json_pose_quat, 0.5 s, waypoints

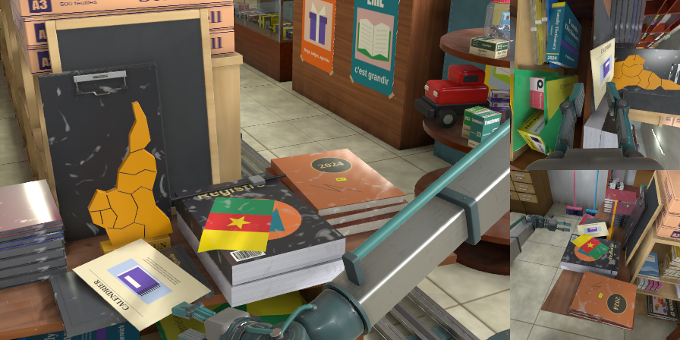R 896 -30 37, 32 -90 -29, 10 -27 96, 33. Camera 1112 732 638, -37 -84 -40, -92 40 -1
{"arm": {"position": [0.896, -0.030, 0.037], "rotation": [0.588, 0.791, 0.138, 0.101], "gripper": 0.033}}

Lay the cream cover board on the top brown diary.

{"arm": {"position": [0.920, -0.067, 0.012], "rotation": [0.722, 0.671, 0.123, 0.115]}}
